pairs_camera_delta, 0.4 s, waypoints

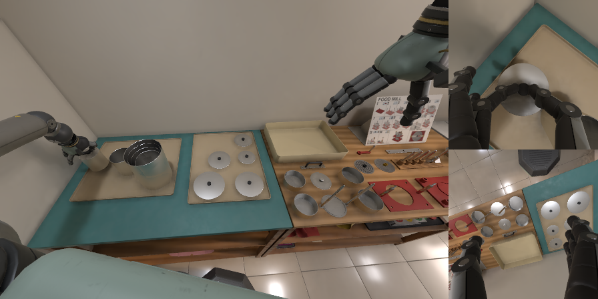R 312 -74 343, 0 67 74, -98 -14 12, 126, tips 0 -75 145, 23 74 147, 0 74 147, -23 74 147. L -685 10 797, -32 30 90, 77 -46 44, 12, tips 0 16 143, 23 -78 145, 0 -13 146, -23 -78 145. Base. Camera 753, 0 -67 -74

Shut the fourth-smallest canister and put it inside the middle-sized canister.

R: position x=+0 y=+0 z=+1 thumb thumb_x=+0 thumb_y=+0 thumb_z=+0 index index_x=+0 index_y=+0 index_z=+0 middle middle_x=+0 middle_y=+0 middle_z=+0 | L: position x=+57 y=-97 z=-41 rotation rx=+0.0 ry=+8.9 rz=+10.7 grip=-12 thumb thumb_x=+0 thumb_y=-24 thumb_z=-12 index index_x=+0 index_y=+0 index_z=+0 middle middle_x=+0 middle_y=+38 middle_z=-24 ring ring_x=+0 ring_y=-1 ring_z=+0 | base forward=+0 left=+0 turn_left=+0.0
